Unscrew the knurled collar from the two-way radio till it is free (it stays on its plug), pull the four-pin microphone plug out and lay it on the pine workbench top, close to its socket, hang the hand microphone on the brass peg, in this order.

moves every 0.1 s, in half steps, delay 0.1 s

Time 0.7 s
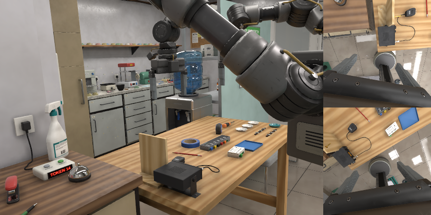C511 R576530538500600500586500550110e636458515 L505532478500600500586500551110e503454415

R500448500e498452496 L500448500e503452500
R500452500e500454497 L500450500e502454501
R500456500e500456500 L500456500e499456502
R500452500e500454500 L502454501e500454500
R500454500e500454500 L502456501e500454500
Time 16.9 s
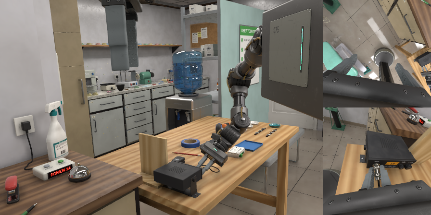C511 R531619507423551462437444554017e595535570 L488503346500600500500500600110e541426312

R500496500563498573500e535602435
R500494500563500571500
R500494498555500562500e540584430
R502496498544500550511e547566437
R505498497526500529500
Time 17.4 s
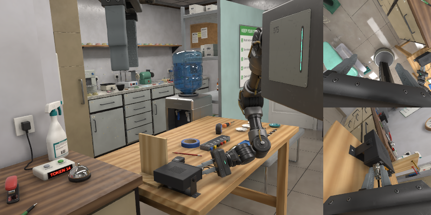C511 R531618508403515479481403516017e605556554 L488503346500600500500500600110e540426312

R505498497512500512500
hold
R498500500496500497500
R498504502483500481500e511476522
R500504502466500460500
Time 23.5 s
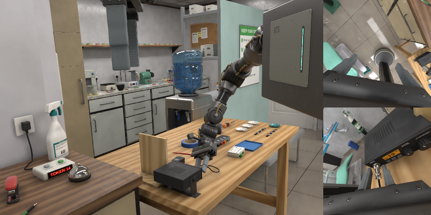C511 R533619506478549415440562551028e583530571 L488503346500600500500500600110e540426312

R501494496437500427500
R498494498451500441471
R498496498469500464500
hold
hold
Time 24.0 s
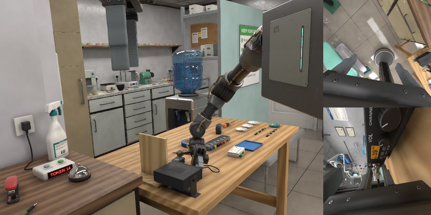C511 R533618506494516402480597517018e571542562 L488503346500600500500500600110e540426311

R500500498502500502500
R500502498515500517500
R500504498531498536500
R500504500545498556500
R500504500556500568500
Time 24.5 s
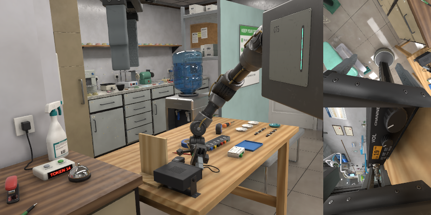C511 R533618506491528404466589529017e578536567 L488503346500600500500500600110e540426312

R500504500563500573500e558434544
R500504502563500573500
R498502502562498575500
R498502502562498575500
R498500502561498573500
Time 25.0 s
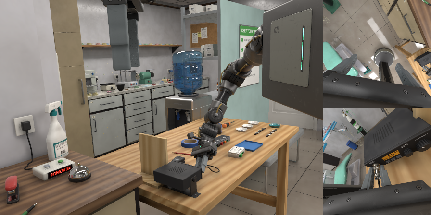C511 R533619506461559429427527563017e590524575 L488503346500600500500500600110e540426312

R498498502559498571500
R498498502557498568500e531542483
R498498500557498568500
R498496500559498571500
R498496500561498571500
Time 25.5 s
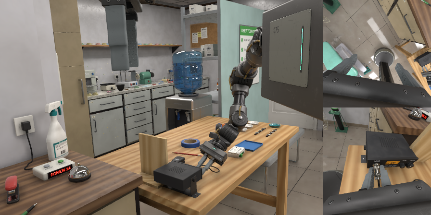C511 R532619507426554460434451557017e600535570 L488503346500600500500500600110e541426312

R498496500563498573500
R500496500563498573500
R500496498556500564500
R502496498544500550511
R503498496526500529500
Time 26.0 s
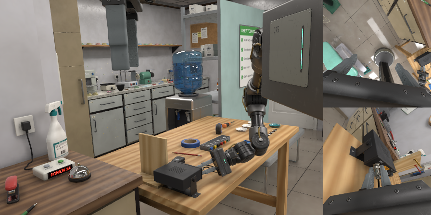C511 R531618508404518478478404519017e610556553 L488503346500600500500500600110e540426312

hold
R500500498504500503500
R500500500498500498500
R500502500483500481500
R500502502466500460500
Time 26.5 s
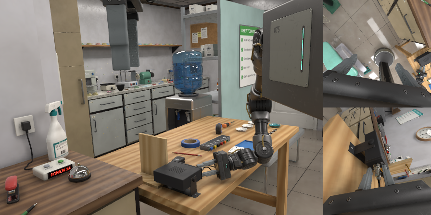C511 R531618507403512479485402513028e610556553 L488503346500600500500500600110e540426312

R500504500447498439500
R502504498436498424500e447398584
R503504496431498417500
R505504497431500415500
R505502497435500418500
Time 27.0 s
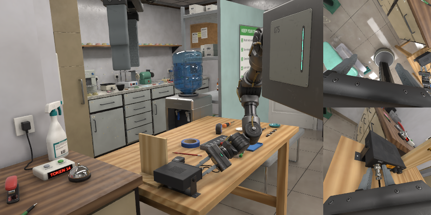C511 R531619507421549463438441553028e599534570 L488503346500600500500500600110e540426312

R506500499434498420500
R506500499431498417500
R506500499429498415500
R504500499427498413500
R502498498427498413500
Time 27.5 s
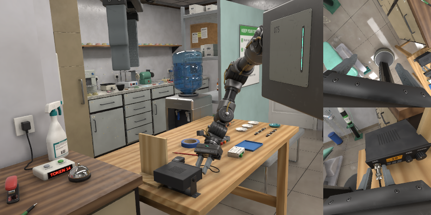C511 R533619506461559429427527562028e588524574 L488503346500600500500500600110e540426312

R503496496426498411500
R501494496427500413500
R499494496437500427500
R498494498451500443471
R498496498469500466500
